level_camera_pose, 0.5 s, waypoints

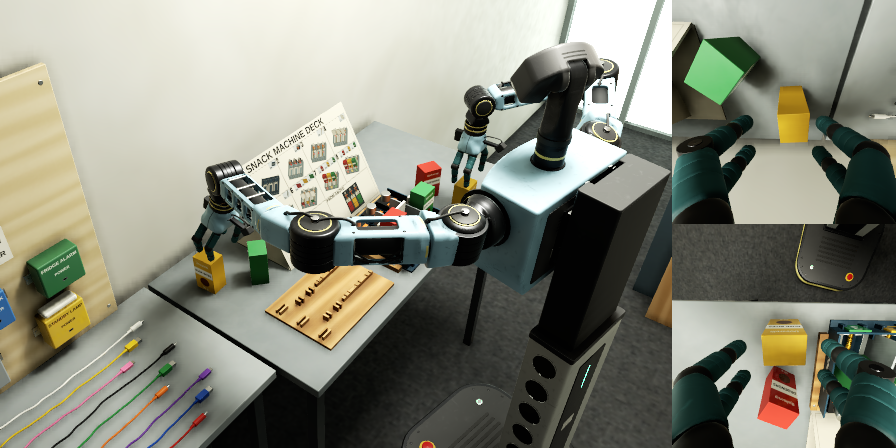R 377 1015 1489, 0 100 0, -57 0 -82, 76, tips 18 -46 131, 19 46 131, -19 46 131, -19 -46 131. L -276 1003 1168, -20 97 16, -58 1 -81, 63, tips 19 40 131, 19 -39 131, -19 -40 131, -19 40 131. Base. Camera 1948, 0 63 78, 100 -1 0
R594754622500600500443500418076t500500500i500500500m500500500r500500500 L431751542480597516442501419063t500500500i500500500m500500500r500500500 B500500500

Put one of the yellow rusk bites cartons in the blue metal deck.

L426754541476596514448500414064m500499500
